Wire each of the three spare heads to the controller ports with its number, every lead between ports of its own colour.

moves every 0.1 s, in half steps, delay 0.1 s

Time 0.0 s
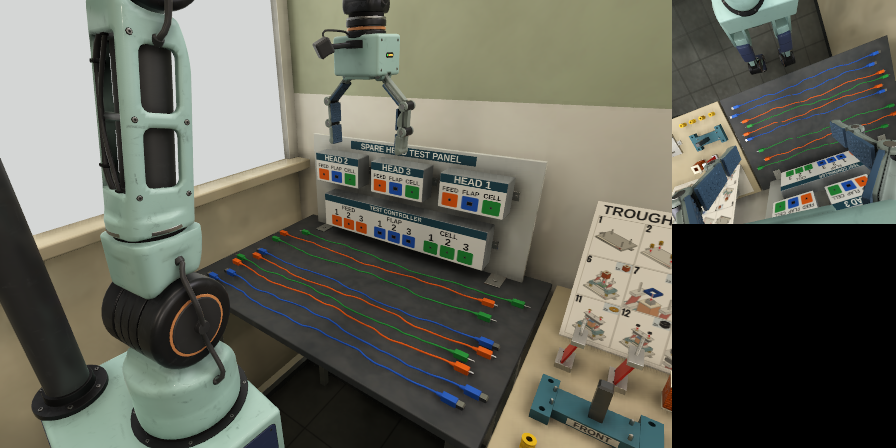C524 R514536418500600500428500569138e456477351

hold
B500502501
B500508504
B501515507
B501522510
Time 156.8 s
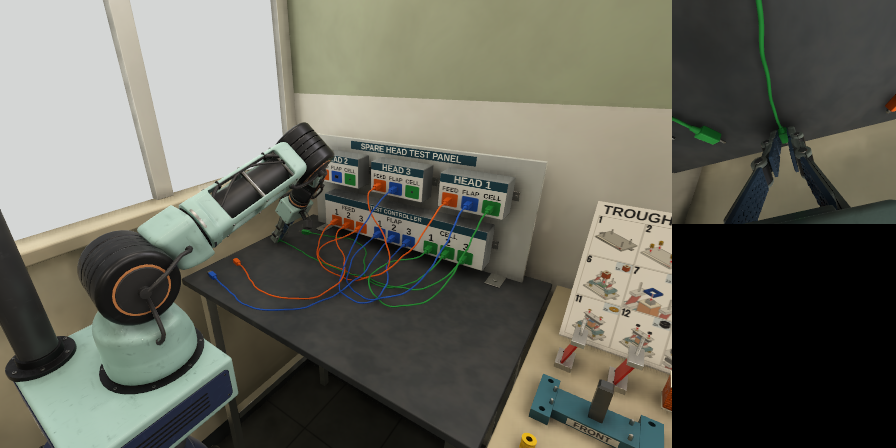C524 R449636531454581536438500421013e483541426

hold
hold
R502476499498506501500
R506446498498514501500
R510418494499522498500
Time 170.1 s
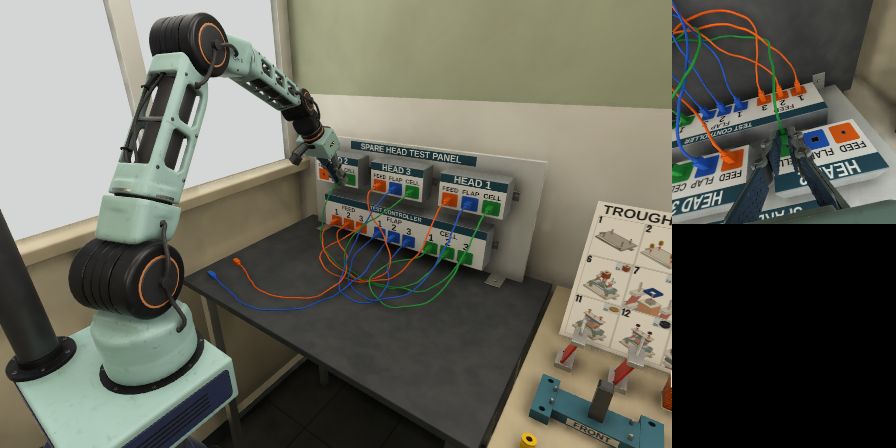C524 R502582519536582545422501563013e443494412

R508498503501500502500
R510498509
R512500513
R513502516
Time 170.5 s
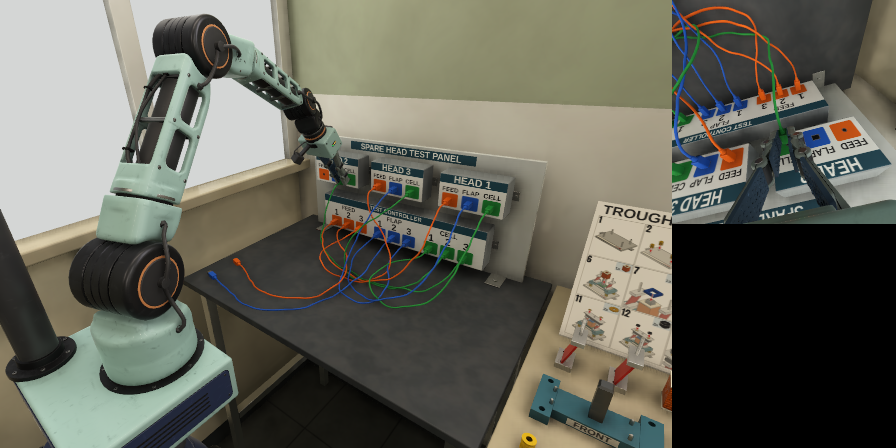C524 R503582520536582545422500563013e445494413

R514500518
R517502521
R518502523
R519502525
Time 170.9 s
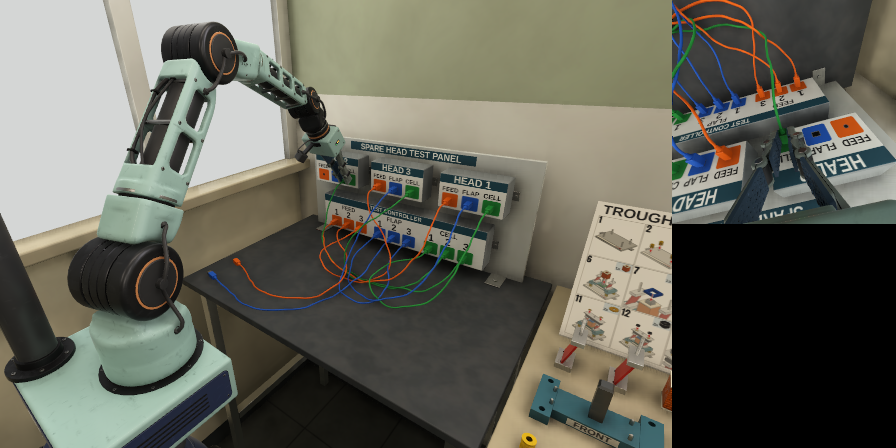C524 R505582522535583544422500563013e447497415

hold
R506502509
R499502498
R497500497
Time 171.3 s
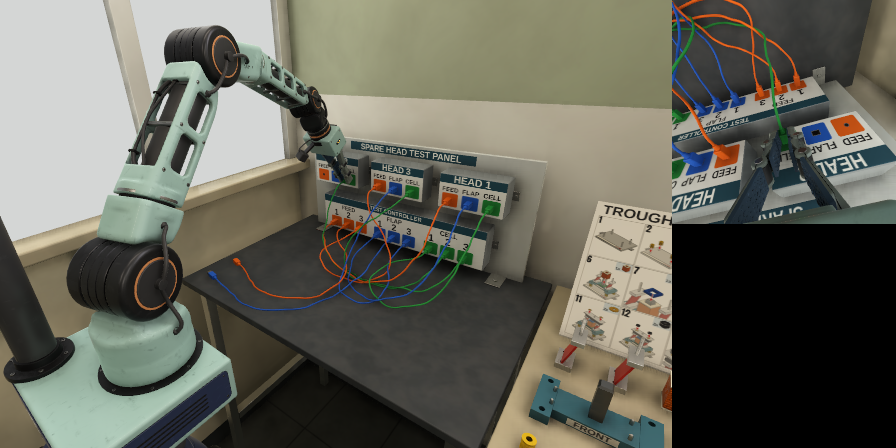C524 R506582523535583544422500563013e447498416

hold
hold
R499500498500500500512
hold
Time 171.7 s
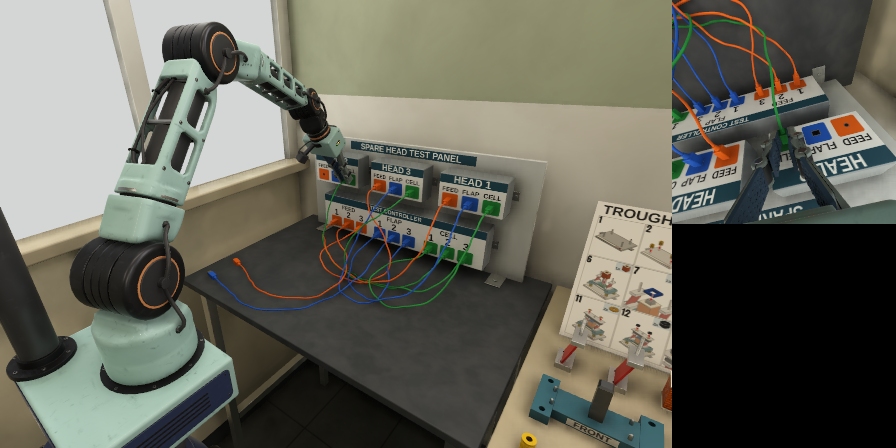C524 R506582523536582545422500563013e446497415

hold
hold
R490492491500496500500
R476476477500490500500
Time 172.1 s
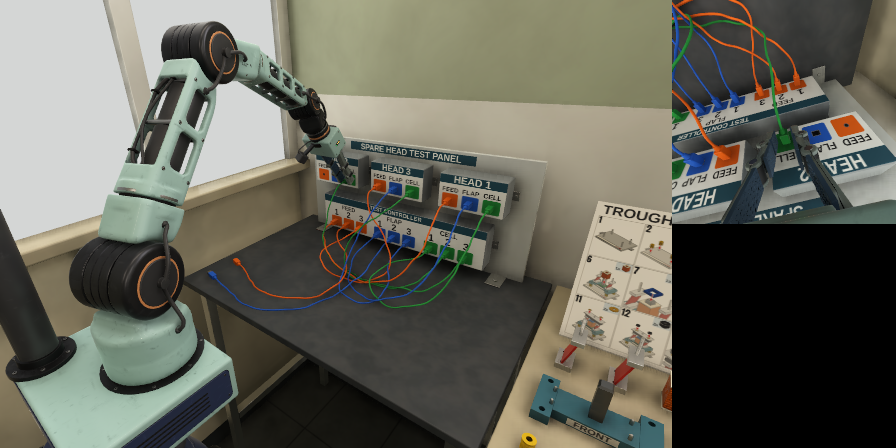C524 R506582522536582545422500563025e446496415

R459460463500480500500
R440454453500470500500
R424470451500464500500
R414502457498462501500
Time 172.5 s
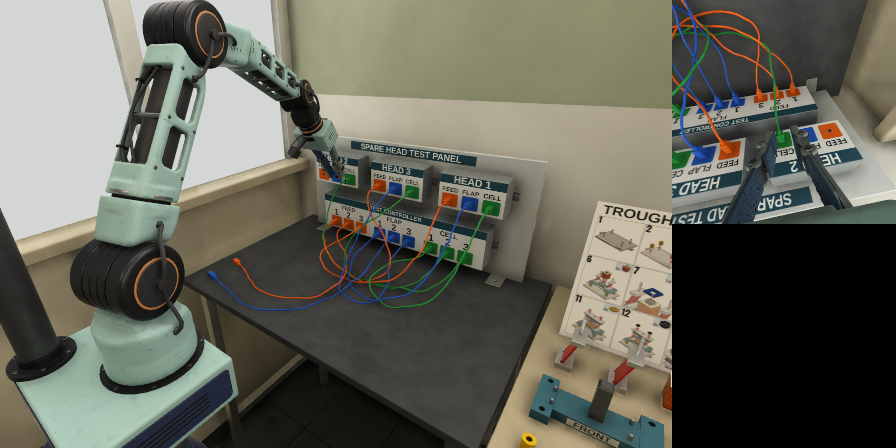C524 R497575515529582550414500551025e445489403

R411532467498462501500
R414550474498462501500
R415556476498460501500
R417558477501462502500
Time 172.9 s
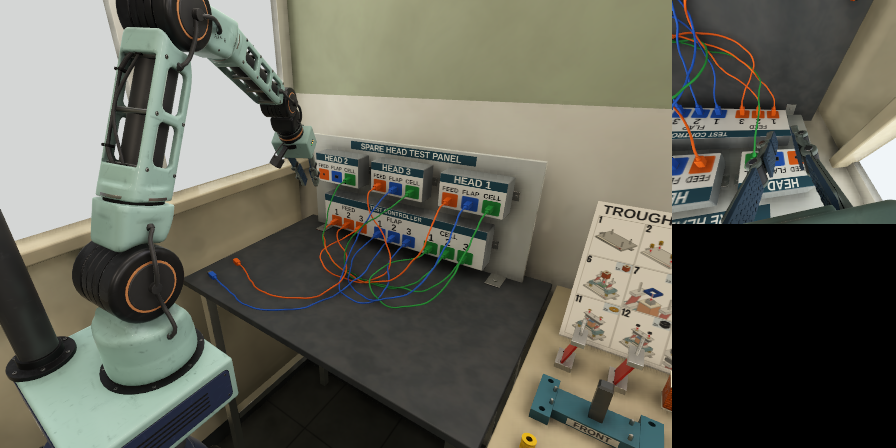C524 R478580507514582556403501524025e444484393

R417562477501462502500
R420560478498462501500
R418560479498462501500
R417560477501462502500
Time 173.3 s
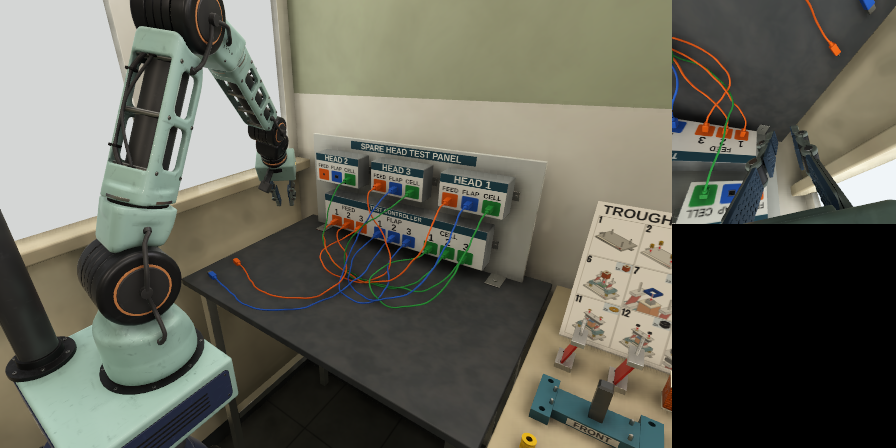C524 R460593503498582557400501496025e450485391

R417558477501462502500
R419558477498462501500
R420560478498462501500
R420562478501460502500
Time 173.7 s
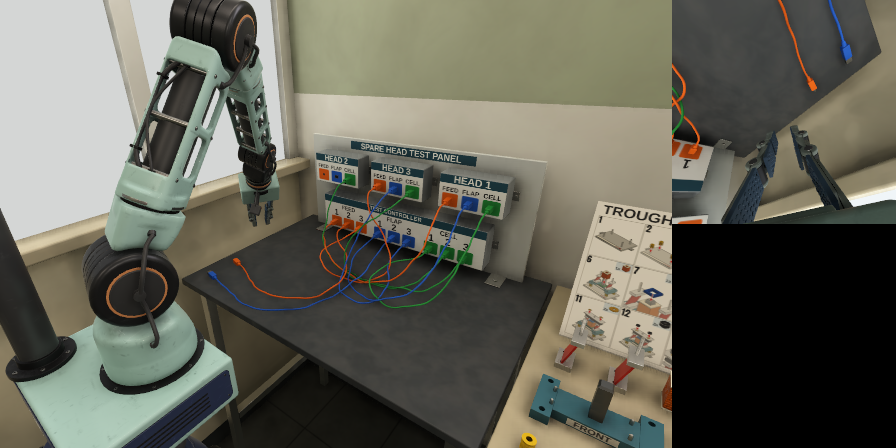C524 R441606498482582554405500467025e460490395

R432560480501464502500
R451558485500472500500
R468550491500478500500
R483538494500486500500
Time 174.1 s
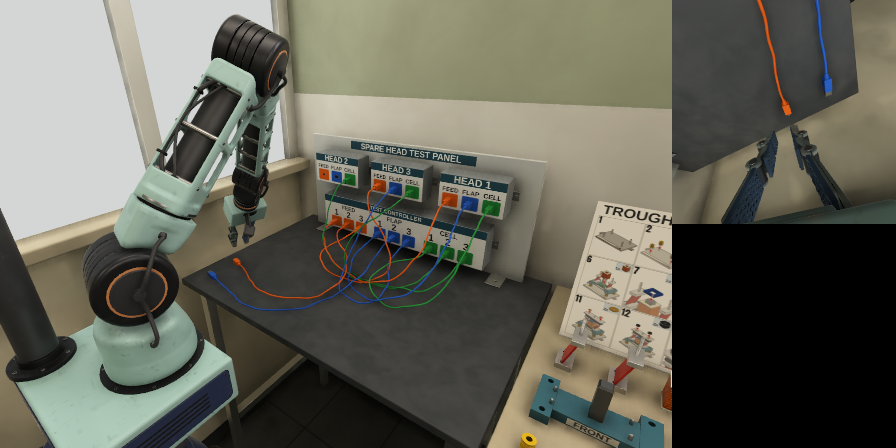C524 R427620494468582548417500444025e470499403

R492524497
R496510500500498500500
hold
hold
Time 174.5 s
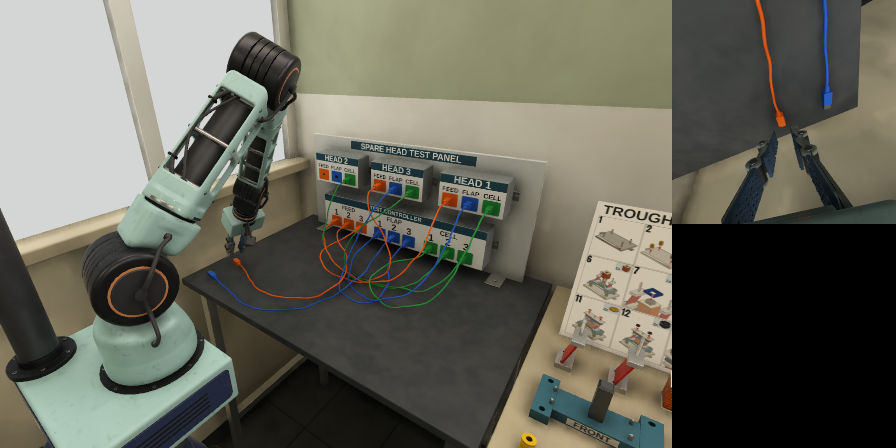C524 R424626493465582546421501438025e472504407

R501516502498502501500
R499532503498504501500
R499538503498504501500
R499534503500504500500
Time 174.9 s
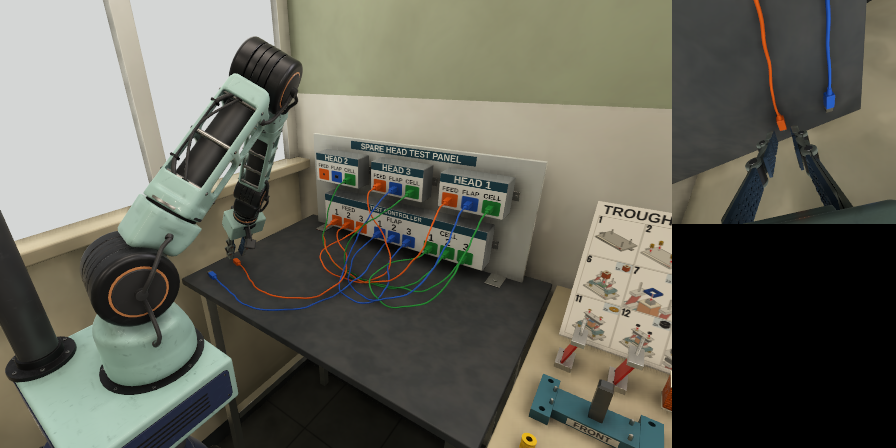C524 R424629493465582545421500439025e473506409

R501526502
R501518502
R500508500
hold
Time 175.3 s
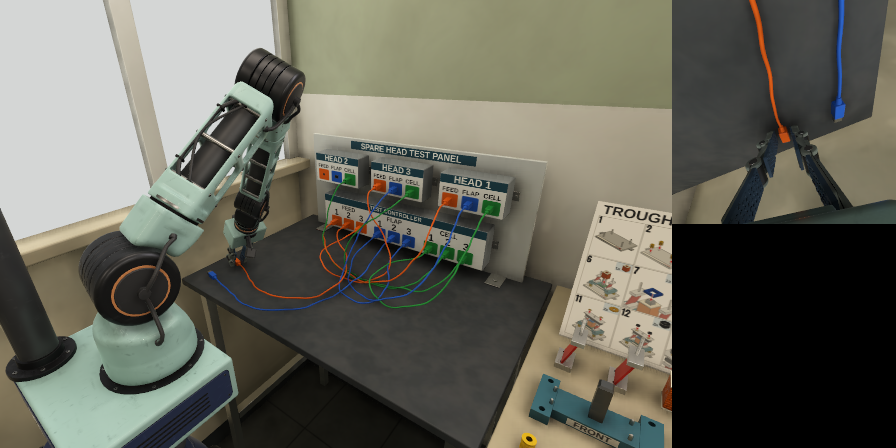C524 R424635494466582546419500441025e473509413

hold
R500504500498500501490
R500504500498500501490
R497506499500500500476
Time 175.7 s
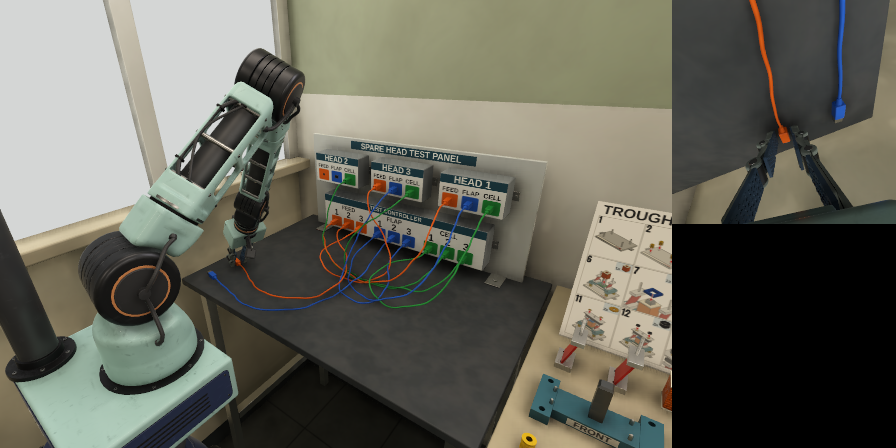C524 R424635494466582546419500441024e473509413

R497504497
hold
hold
hold
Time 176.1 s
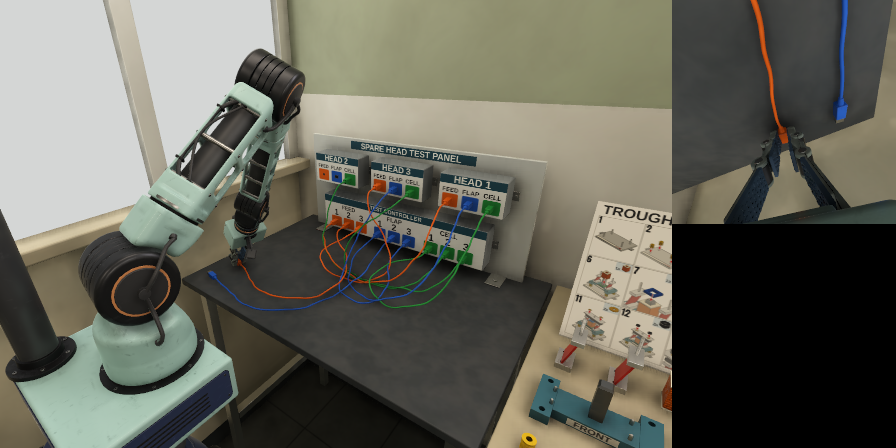C524 R424635494466582547419500441013e473509413

hold
R499478498498506501500
R500450500498514501500
R506424504500526500500
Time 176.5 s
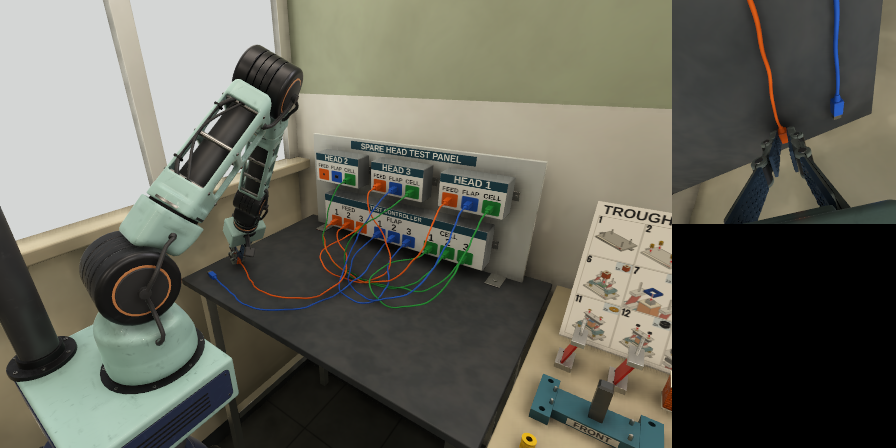C524 R424632494467582547417499444013e472508412

R515414509500534500500
R532416520500536500500
R547424531500536500500
R559436539498536501500
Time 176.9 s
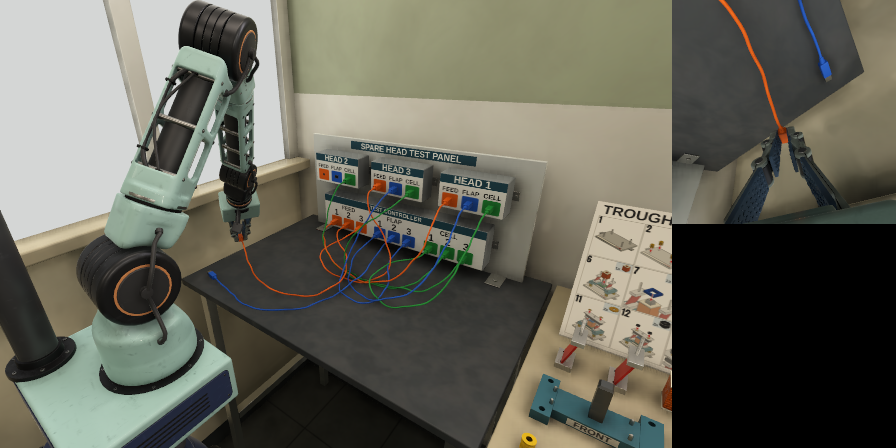C524 R429614497480582554406499466013e458493403

R564440541497538499500
R566442545499538498500
R565442543501538497500
R569442543501538497500
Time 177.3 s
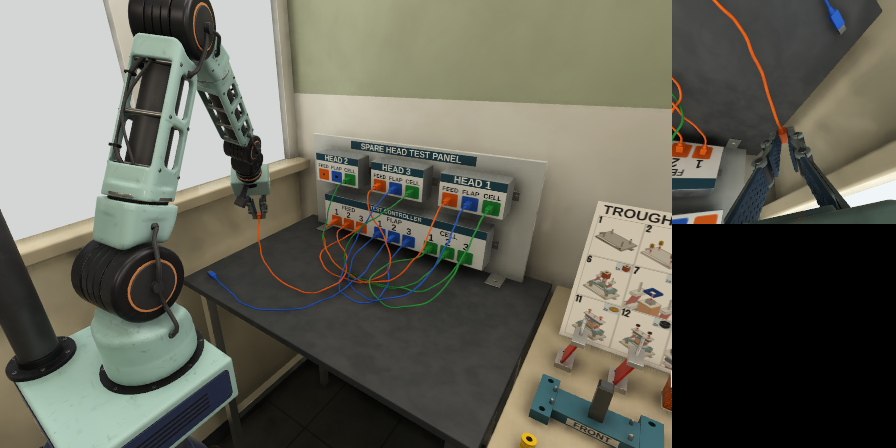C524 R443600506495582557400499493013e444486399

R569442543501538497500
R567446544500538500500
R567446544500538500500
R568448546499538498500
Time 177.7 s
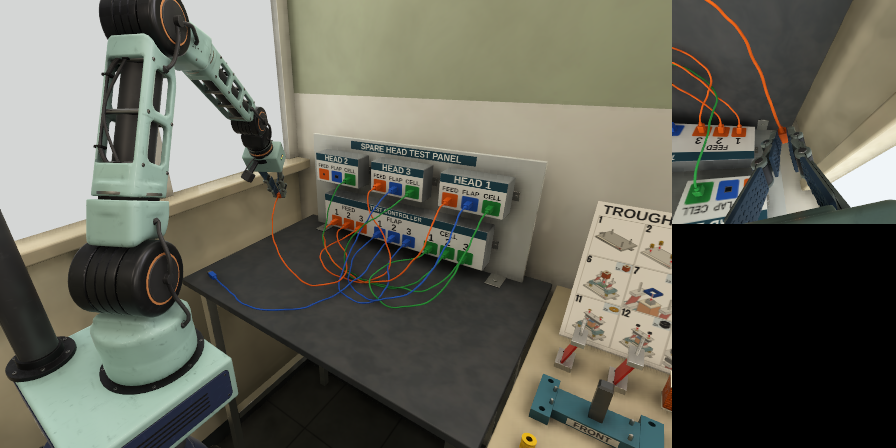C524 R458587516511582555402499522013e433486402

R569452548501538497500
R572470555501538497500
R571490558502536499500
R559508556502532499500
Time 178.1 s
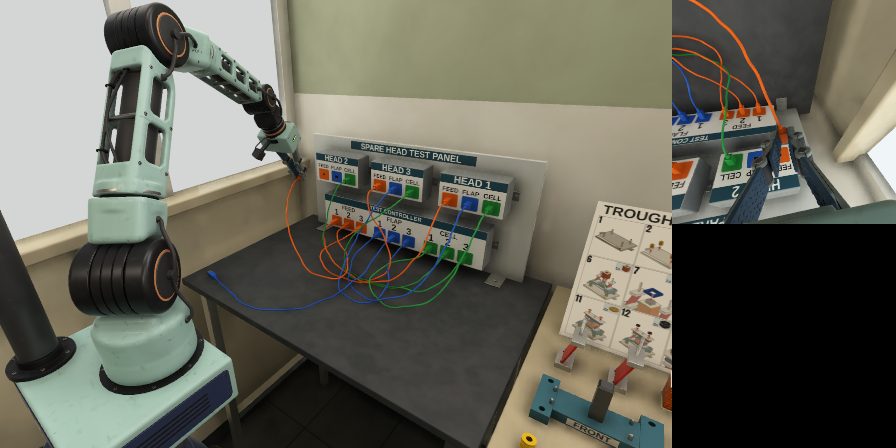C524 R473579527527583549412500548013e428491411

R546520544501526497500
R531520533501516497500
R520516522500508500500
R513508510
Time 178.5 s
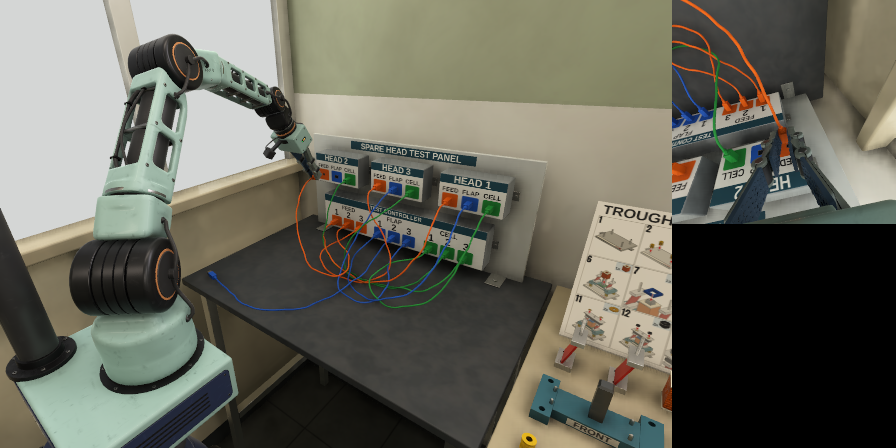C524 R482582536536582544422500562013e427501424

hold
R500500500502500499500
hold
R500500500
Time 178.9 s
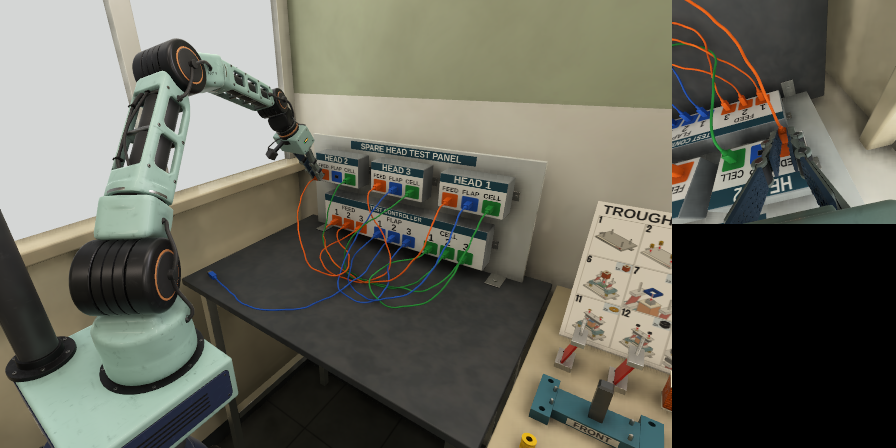C524 R483583536536582544422500563013e428503425

hold
R500496504
R501494508
R504496511
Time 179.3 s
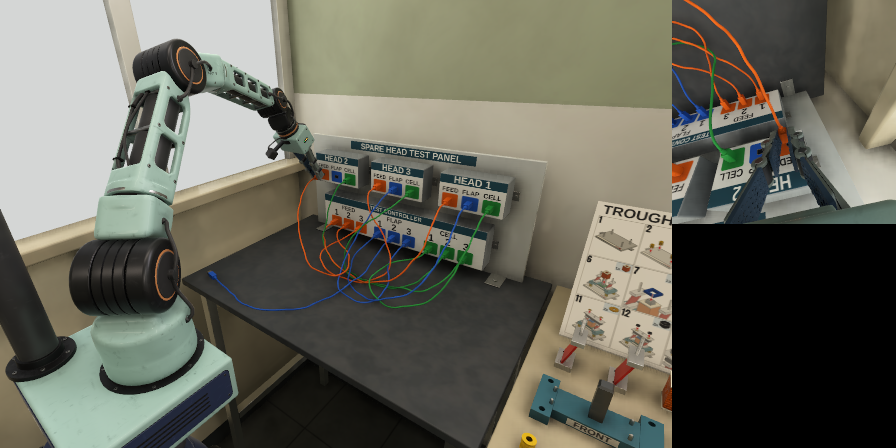C524 R483582537536582544422500563013e428503426

R510500513
R512500514
R512500514
R516502517
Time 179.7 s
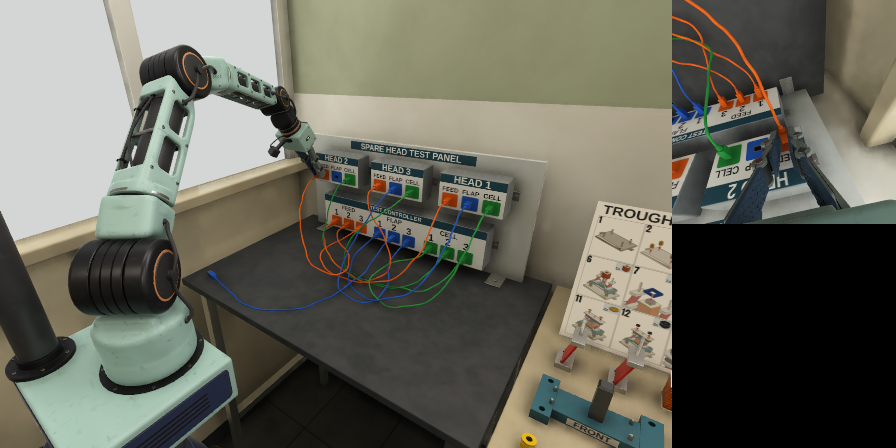C524 R484582539536583544422500563013e429505428

R518502523
R517502521
hold
R508502510
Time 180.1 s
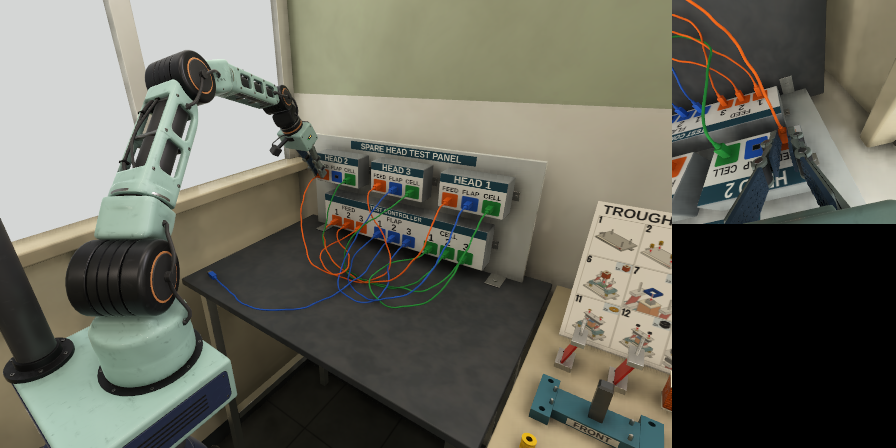C524 R485582540535583543422501563013e431507430

R500502500
R499502496
hold
R499500498
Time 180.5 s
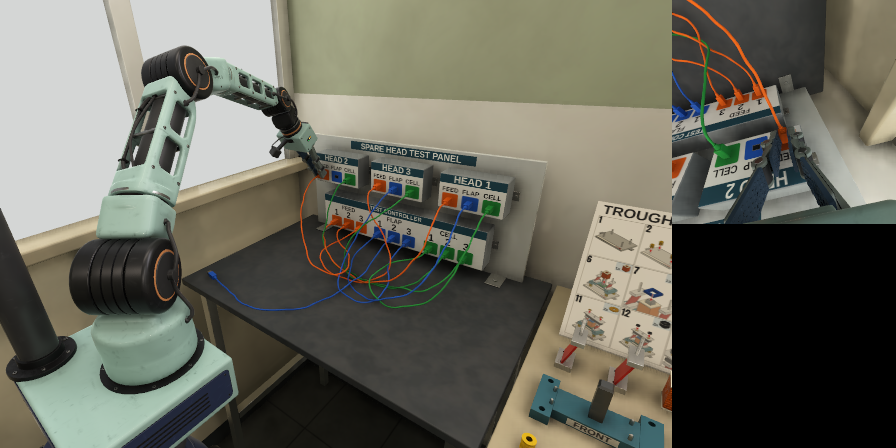C524 R485582540536582545422500563013e430505428

hold
R499500498500500500512
hold
hold
hold
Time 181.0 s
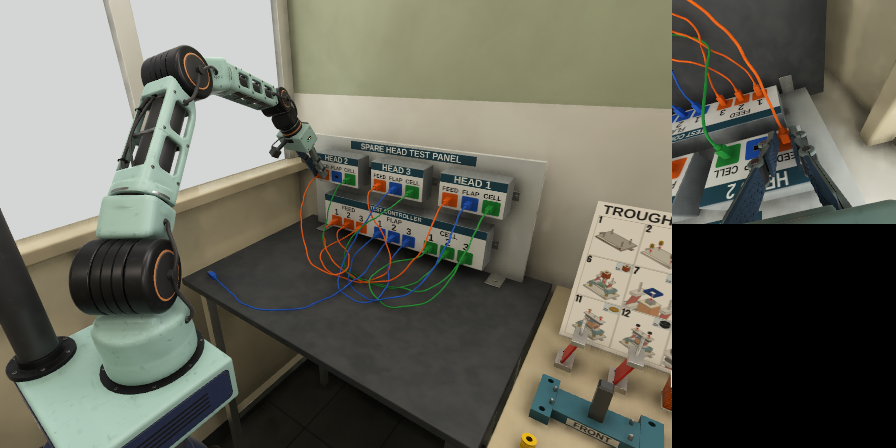C524 R485582540536582545422500563025e430505428

R497498499
R486484486500494500500
R472468468500486500500
R456454451500476500500
